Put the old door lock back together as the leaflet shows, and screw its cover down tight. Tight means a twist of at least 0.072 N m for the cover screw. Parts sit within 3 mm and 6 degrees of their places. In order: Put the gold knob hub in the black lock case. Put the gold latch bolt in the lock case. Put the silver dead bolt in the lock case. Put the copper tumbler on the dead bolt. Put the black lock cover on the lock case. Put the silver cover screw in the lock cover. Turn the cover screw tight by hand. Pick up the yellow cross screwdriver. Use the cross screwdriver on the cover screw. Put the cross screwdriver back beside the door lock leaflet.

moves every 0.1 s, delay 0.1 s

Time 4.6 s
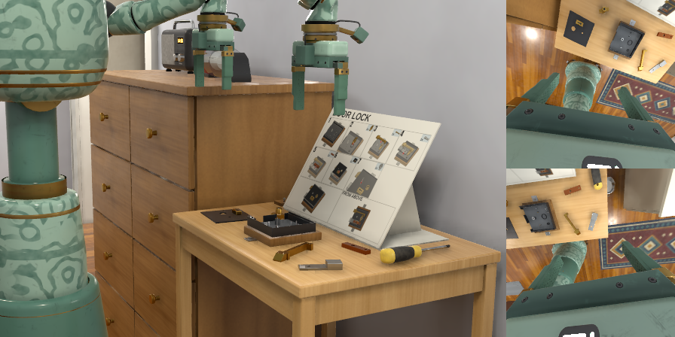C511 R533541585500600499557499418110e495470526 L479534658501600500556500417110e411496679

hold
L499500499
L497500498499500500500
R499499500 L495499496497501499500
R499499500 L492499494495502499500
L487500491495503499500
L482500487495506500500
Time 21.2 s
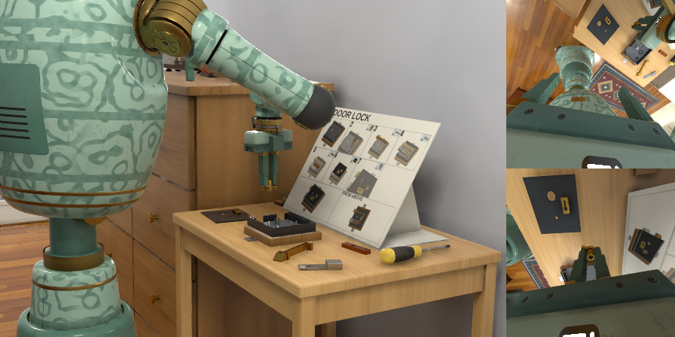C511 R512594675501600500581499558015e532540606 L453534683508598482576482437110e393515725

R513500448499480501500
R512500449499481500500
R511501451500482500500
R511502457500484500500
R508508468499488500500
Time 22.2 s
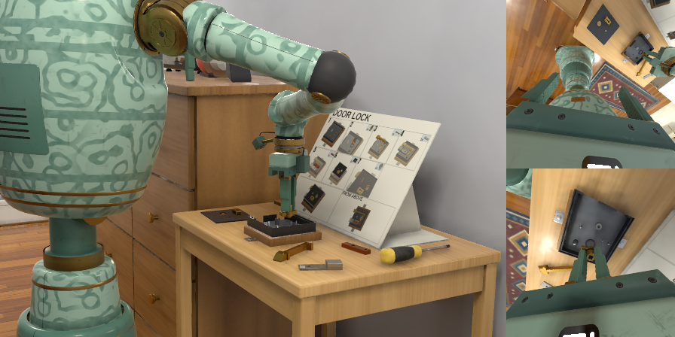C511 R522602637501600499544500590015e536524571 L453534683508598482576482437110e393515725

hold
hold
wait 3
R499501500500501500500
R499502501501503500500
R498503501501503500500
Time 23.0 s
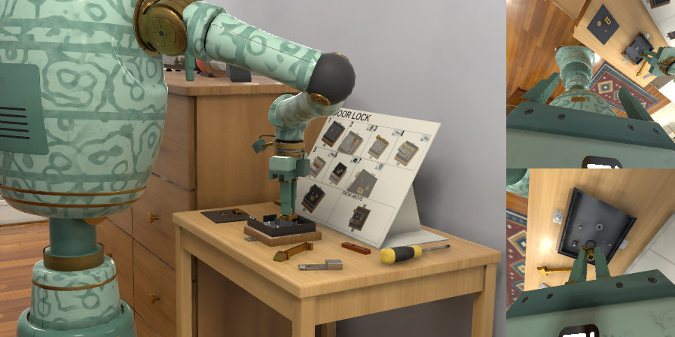C511 R522603637501600499544500590015e536524571 L453534683508598482576482437110e393515725

R499504500500502500500
R500505500500502500500
R500504500
R499504499
R499504499
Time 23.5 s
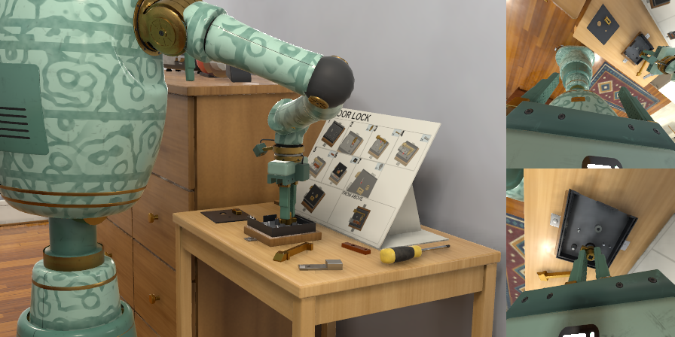C511 R522605638501600500548499588015e535526571 L453534683508598482576482437110e393515725

R499504500
R500504500
R500504500
hold
hold
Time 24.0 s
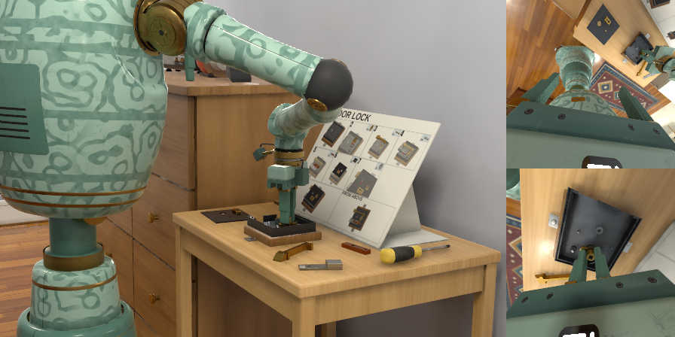C511 R522608638501600500548500588015e535527572 L453534683508598482576482437110e393515725

R500500499500500500510
R500500499500500500509
hold
hold
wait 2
R500491500
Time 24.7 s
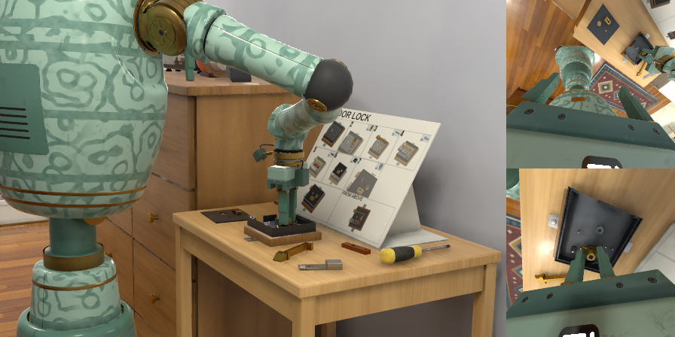C511 R522608637501600500548500588024e535527571 L453534683508598482576482437110e393515725

R500482499500498500503
R499477496500489500500
R499476490500479500500
R500483481500472500500
R501491472500467500505
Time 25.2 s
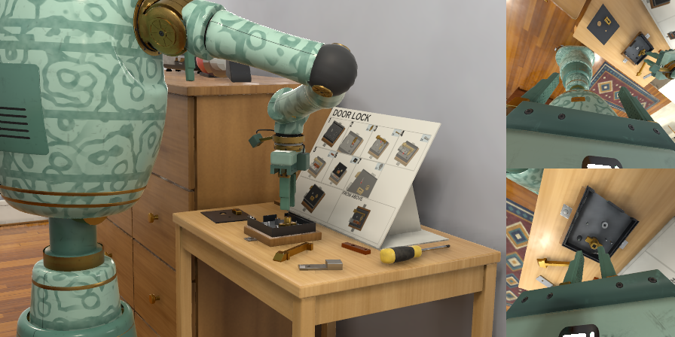C511 R522597633501600500522499598027e537517567 L453534683508598482576482437110e393515725

R500496467499465500500
R500498466499464500500
R500500466500463501500
R500501466500463501500
R501503468500464500500
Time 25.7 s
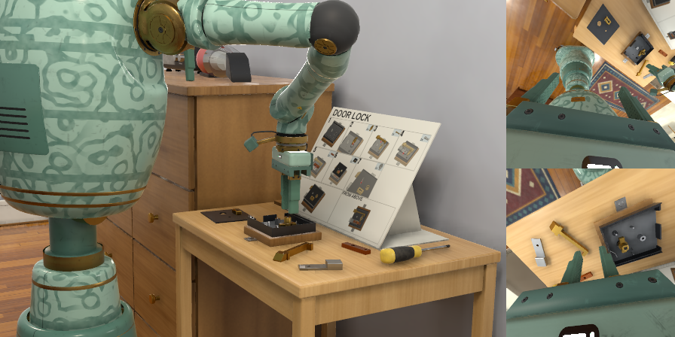C511 R522597617500600500461500592032e536502560 L453534683508598482576482437110e393515725

R500506471500466500503
R500512478500471500500
R500517486500477500500
R499517492500487500500
R500513497500495500500
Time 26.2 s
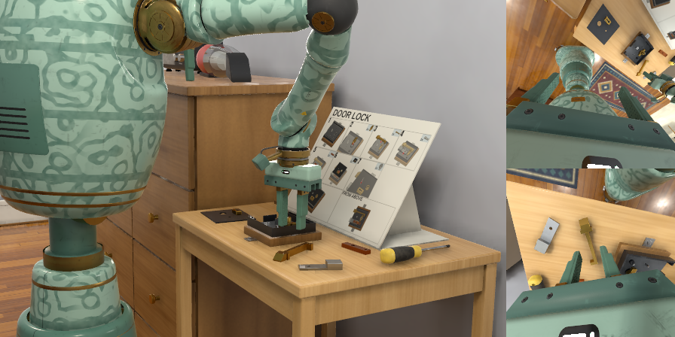C511 R522604605500600500419500559035e535495558 L453534683508598482576482437110e393515725

R500507499
R500503500
hold
hold
R499500500
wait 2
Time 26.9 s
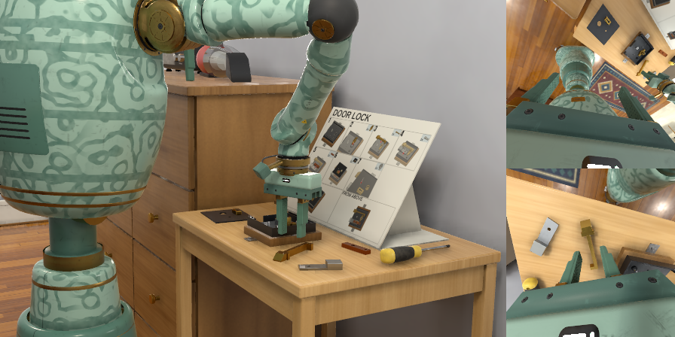C511 R522606605500600500418500558035e535497558 L453534683508598482576482437110e393515725

R500500500
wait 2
R499506500500500499494
R499514499500500499488
R499518499
R500519500500500500495
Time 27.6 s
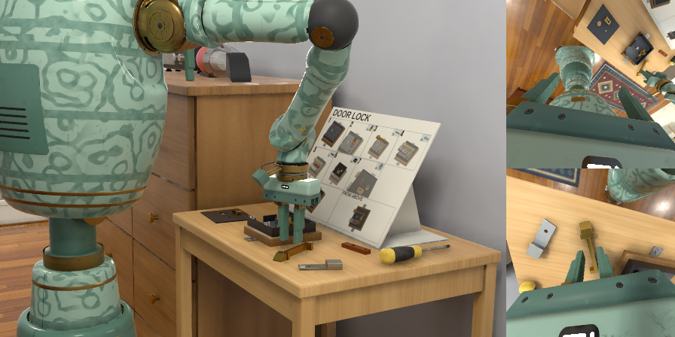C511 R522611604501600500418501558023e535502559 L453534683508598482576482437110e393515725

R500515500
R499510500
hold
R500501500
hold
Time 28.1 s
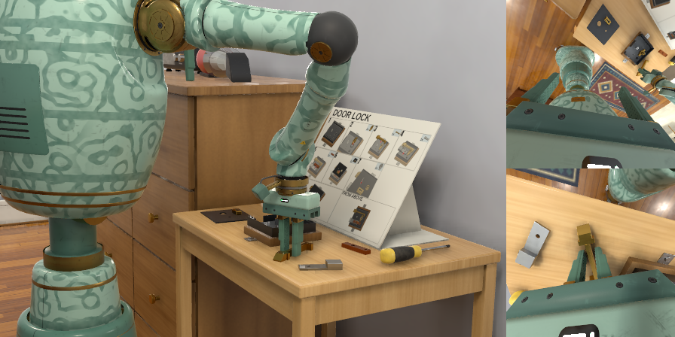C511 R522616604501600500418501558018e535506559 L453534683508598482576482437110e393515725

R500500500500500500482
hold
hold
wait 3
R500490500
R500480500500501500500
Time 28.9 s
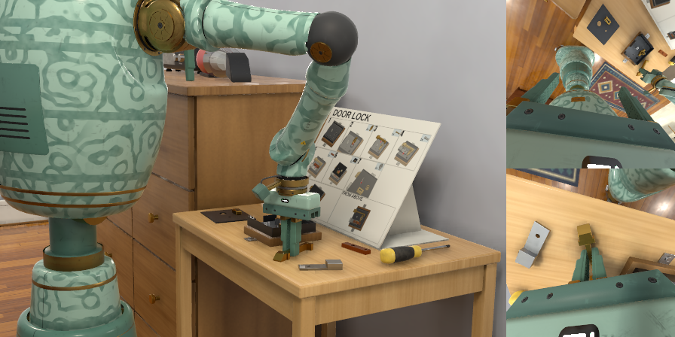C511 R522616604501600500418501558007e535505559 L453534683508598482576482437110e393515725

R499470502501508500500
R499464505501517501500
R499468513501526502500
R499476521501533502500
R500486528502537501500
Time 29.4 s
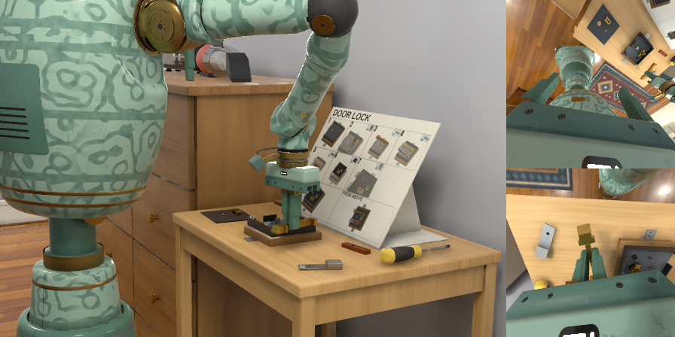C511 R522600609500600501440499580007e535494558 L453534683508598482576482437110e393515725

R500493532502538501500
R500497534503537501500
R500499534503537500500
R500500534503538500500
R500499534503537500500
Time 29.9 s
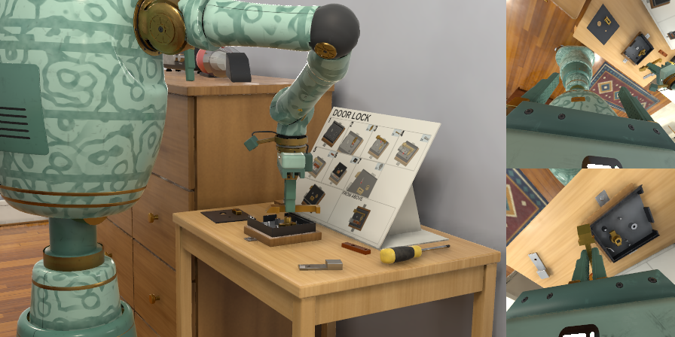C511 R522597626501600506507494600007e536509562 L453534683508598482576482437110e393515725

R501499534502537499500
R501499533502538499500
R501500533502538498500e500532525
R500502532502536498500e499530528
R500508526502531498500
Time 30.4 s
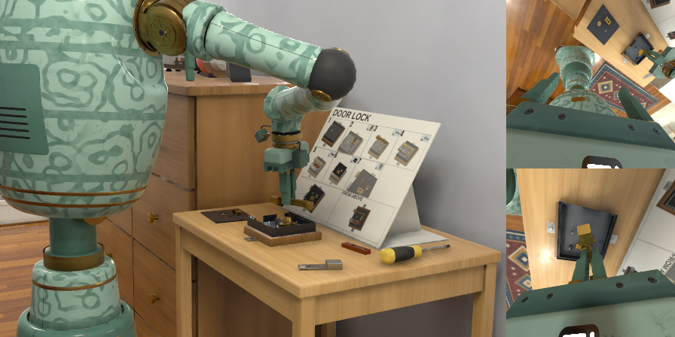C511 R522598644508599507569489571007e536527574 L453534683508598482576482437110e393515725

R500514517501524498500
R500515509501513499500
R500513503501505499500
R499508500
R499503500500500500500
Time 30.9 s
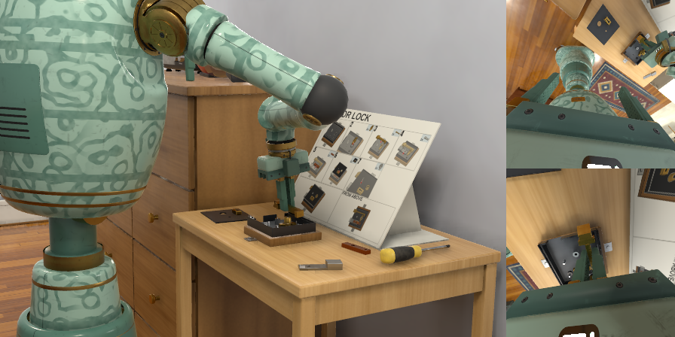C511 R523605651513599506587486547007e534535580 L453534683508598482576482437110e393515725

hold
hold
hold
R500500499
hold
hold
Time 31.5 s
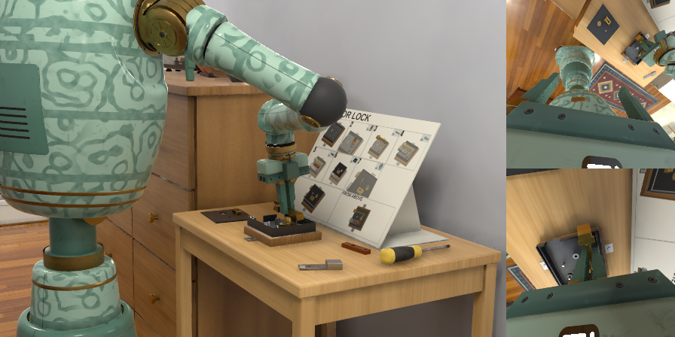C511 R522605651512599506587486547007e534535580 L453534683508598482576482437110e393515725

hold
R500500500
R500502500
R500503499
R500503499
R500502499
R499502499
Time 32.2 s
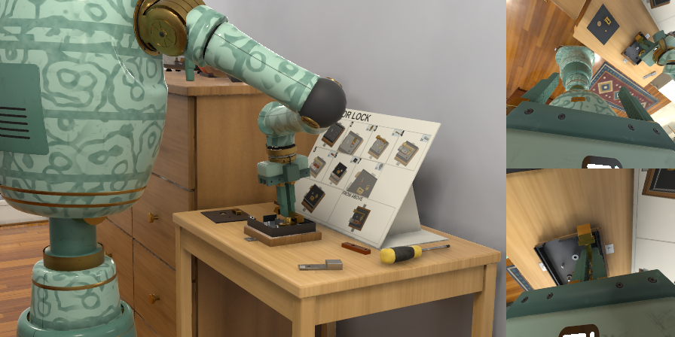C511 R523607651512599506587486547007e533536580 L453534683508598482576482437110e393515725

hold
R499501500499501502500
R499502500498501505500
R500503500497500507500
R500503500497500506500
